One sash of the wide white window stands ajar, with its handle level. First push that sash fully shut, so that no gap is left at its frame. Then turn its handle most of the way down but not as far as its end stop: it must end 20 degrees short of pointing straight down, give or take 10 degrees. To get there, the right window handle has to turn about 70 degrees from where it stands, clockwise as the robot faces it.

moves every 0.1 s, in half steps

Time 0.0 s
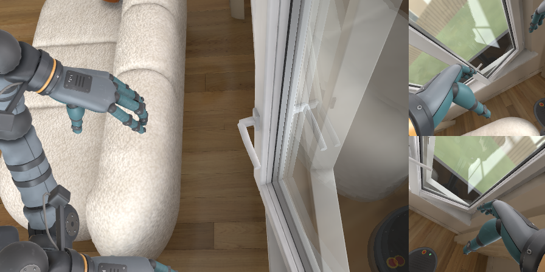C560 R458669279500600500600500499096t515488623i521606624m504606625r487607622l472604602e417653222 L442650342500600500400500501096t515512623i521394624m504394625r487393622l472396602e387658354

R496500497 L496500497
Lt507496501i500497499m500499500
Lt537474501i501491496m500491499r500496499
Lt558443487i503475486m500478495r499487495l497496497
Lt550418467i505470479m500461483r497472485l494491493
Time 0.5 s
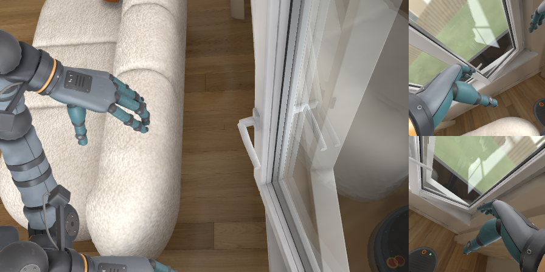C560 R458669279500600500600500499096t515488623i521606624m504606625r487607622l472604602e417653222 L442650342500600500400500501089t552488624i522385620m504383624r487388620l471395602e387658354

Lt510412453i505472478m500465479r496469480l490484486
Lt485439464i503484485r496479484l491484485
Lt480469481i501495495m500491491l494492492
Lt489490495i500503502m501497498l498497497
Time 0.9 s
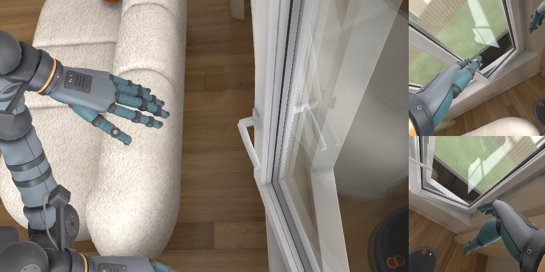C560 R458669279500600500600500499096t515488623i521606624m504606625r487607622l472604602e417653222 L442650342500600500400500501033t563401577i527358599m504348603r483358601l462381590e387658354

Li498520513m501510508r500504504l499500500
Lt501502502i497542512m501537518r502523513l501509505
Lt502503503i497551502m500556511r503545512l504529510
Lt502502501i498538493m500551498r503549503l506543503
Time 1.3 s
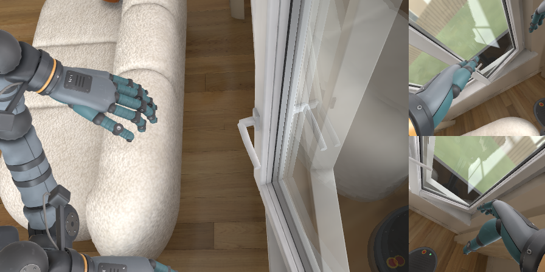C560 R458669279500600500600500499096t515488623i521606624m504606625r487607622l472604602e417653222 L442650342500600500400500501000t561401578i524401613m505384620r484383613l463394598e387658354

Lt503502500m500531492r502537494l505536496
Lt503502500i500506496
Lt503503502m500505498r501508497
Lm500502499r500504498l501503497
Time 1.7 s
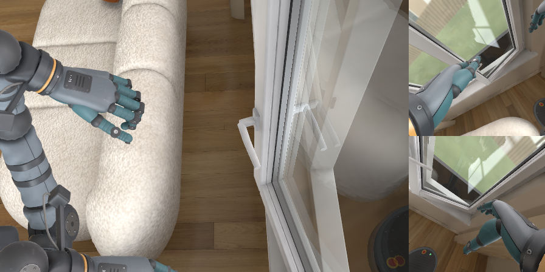C560 R458669279500600500600500499096t515488623i521606624m504606625r487607622l472604602e417653222 L442650342500600500400500501000t564403579i523420605m505415612r487419607l468429594e387658354

L507506496502500495500
L525520496505500488500r500501499
L544538498506500481500
L562552498507502474500
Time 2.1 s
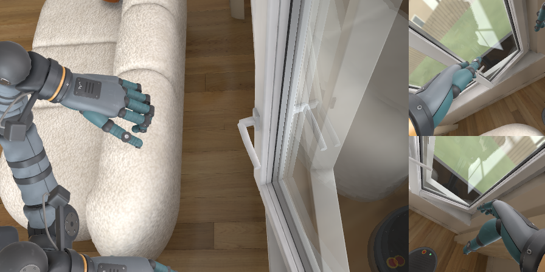C560 R458669278500600500600500499096t515488623i521606624m504606625r487607622l472604602e417653222 L448655342508600503400508501000t564404580i523420605m505416611r487422606l469431591e386662359

L568558497510502470500
L570558496510502470500
L570558496509502469500
L570560496511502468500
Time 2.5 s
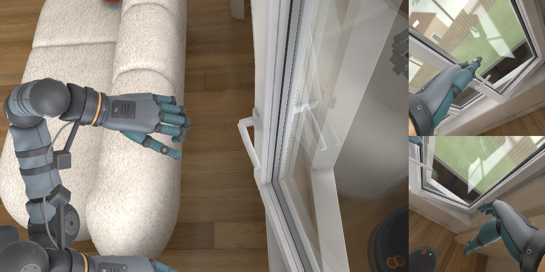C560 R458669279500600500600500499096t515488623i521606624m504606625r487607622l472604602e417653222 L466668343530595510405530504000t564404580i523420605m505416611r487422606l469431591e386672369

L570560496512502470500
L570562496510502470500
L571562498509502469500
L571560498509502469500
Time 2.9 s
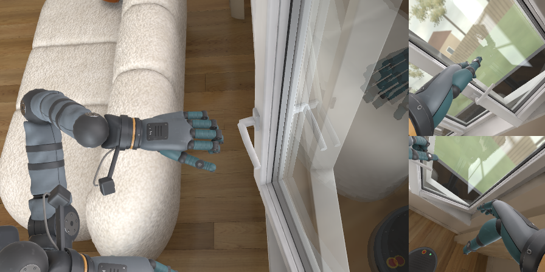C560 R458669279500600500600500499096t515488623i521606624m504606625r487607622l472604602e417653222 L483682343551584517414551508000t564404580i523420605m505416611r487422606l469431591e390681376

L571560498512502470500
L571560498512502470500
L564554497509502473500
L550544497508502476500
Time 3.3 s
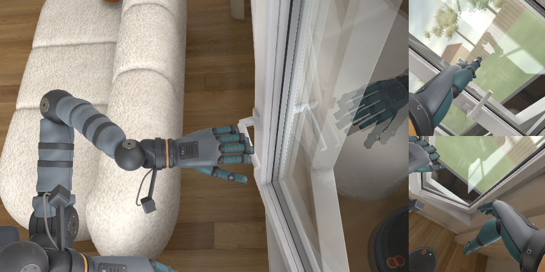C560 R458669279500600500600500499096t515488623i521606624m504606625r487607622l472604602e417653221 L499695343568570521427567514000t564404580i523420605m505416611r487422606l469431591e397687379

L535528498506500481500
L520516499504500489500
L508506498502500495500
hold
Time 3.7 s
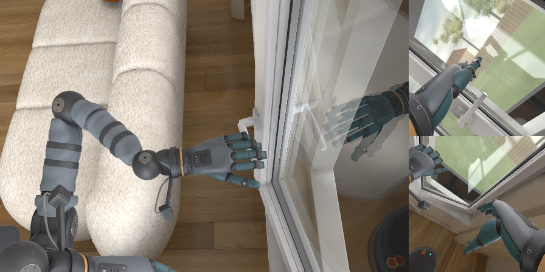C560 R458669279500600500600500499096t515488623i521606624m504606625r487607622l472604602e417653221 L505700343574563523433573516000t564404580i523420605m505416611r487422606l469431591e401690380

hold
hold
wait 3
L496498496
hold
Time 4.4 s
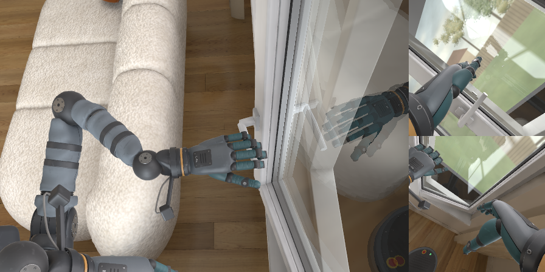C560 R458669279500600500600500499096t515488623i521606624m504606625r487607622l472604602e417653221 L505699343574563523433573516000t564404580i523420605m505416611r487422606l469431591e402690380

L496496496
hold
hold
L510508502504500494500
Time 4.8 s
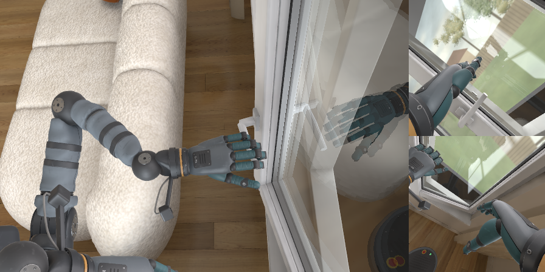C560 R458669279500600500600500499096t515488623i521606624m504606625r487607622l472604602e417653221 L505699343574563523433573516000t564404580i523420605m505416611r487422606l469431591e402689380

L522518504504500487500
L533530508506500481500
L537540511509500478500
L532550511511500477500
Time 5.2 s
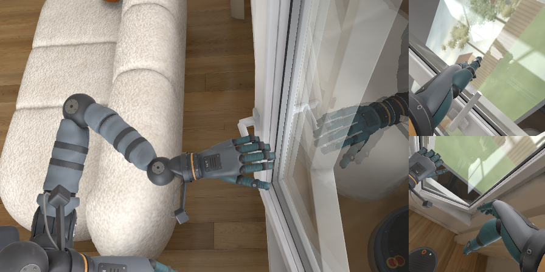C560 R458669279500600500600500499096t515488623i521606624m504606625r487607622l472604602e417653222 L513705345582552526443580520000t564404580i523420605m505416611r487422606l469431591e407694380

L523554506510500479500
L512550501506502486500
L500546496504502491500
L494536496
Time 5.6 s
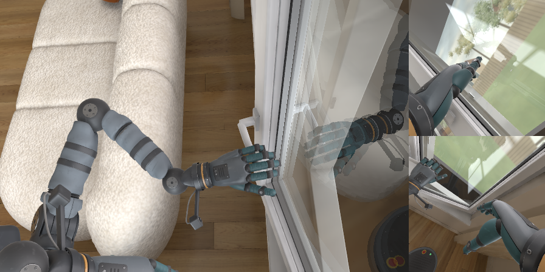C560 R458669279500600500600500499096t515488623i521606624m504606625r487607622l472604602e417653221 L517717346587541528453585525000t564404580i523420605m505416611r487422606l469431591e413700380

L491528496
L492520497
L494512496
L496508497
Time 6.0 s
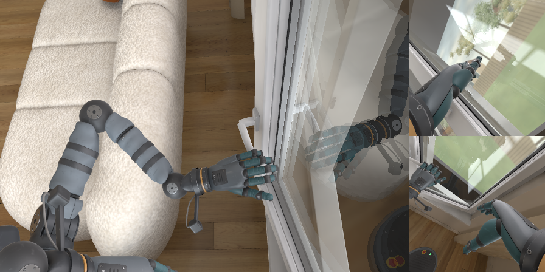C560 R458669279500600500600500499096t515488623i521606624m504606625r487607622l472604602e417653221 L516721346587540528453585525000t564404580i523420605m505416611r487421606l468431591e413701381

L496506497
hold
hold
L503508501r500501500l500502499
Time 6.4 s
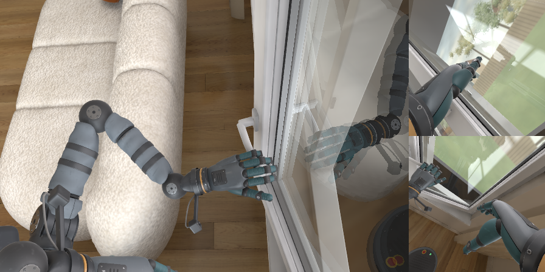C560 R458669279500600500600500499096t515488623i521606624m504606625r487607622l472604602e417653222 L516721346587540528453585525000t564404580i523420605m505416611r487421606l468430591e413701381

L510512502500502500500
L521512505500506500500
L531512509499508503500r501502499
L544512512499510503500
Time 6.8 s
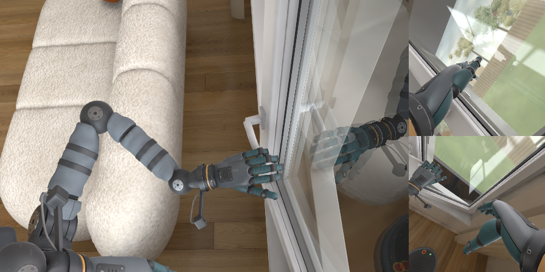C560 R457669278500600500600500499096t515488623i521606624m504606625r487607622l472604602e417653222 L520721347589539524455585527000t564404580i523420605m505416611r487421605l468431590e415701380

L551512513499512503500
L557512512499514503500l500501501
L557512512499514503500r500502501e538488479
L554512509499514503500e543484474
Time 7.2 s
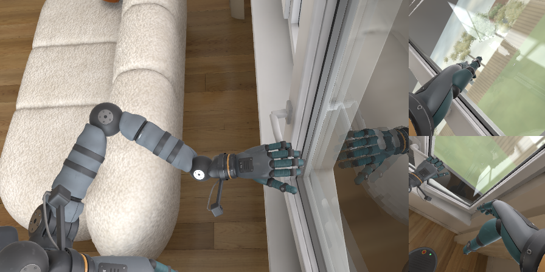C560 R458669279500600500600500499096t515488623i521606624m504606625r487607622l472604602e417653222 L533721350591539515458585532000t564404580i523420605m505416611r487421605l468431591e421699377

L547512505500514500500l501502500e541492475
L537512502500510500500r501503500e534500479
L528512502499508503500e528506484
L520512499499506503500e523510488
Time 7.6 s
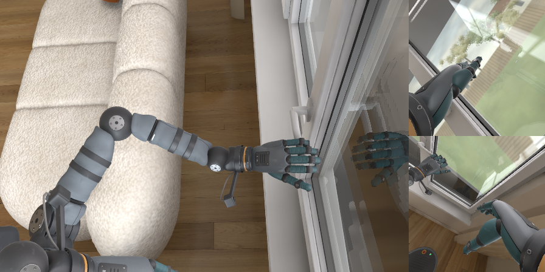C560 R458669279500600500600500499096t515488623i521606624m504606625r487607622l472604602e417653222 L541721350591540507460585535000t564404580i523420605m505416611r487422606l468431592e428697372

L515512499500504500500e521510489
L513512500500504500500l500502499e519506488
L513512498
L511512499498502501500m500501500
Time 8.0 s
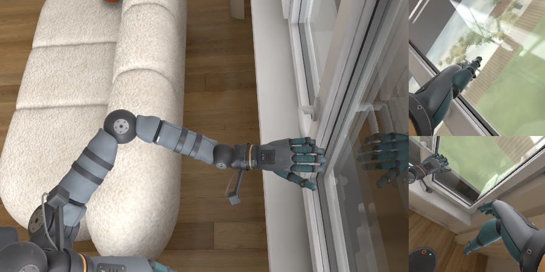C560 R458669279500600500600500499096t515488623i521606624m504606625r487607622l472604602e417653222 L544721350592539505461585536000t564404580i523420605m505416611r487422606l468432591e431698371

L511512499l501501500
L508512498501502502500
L506512499
Ll500500499
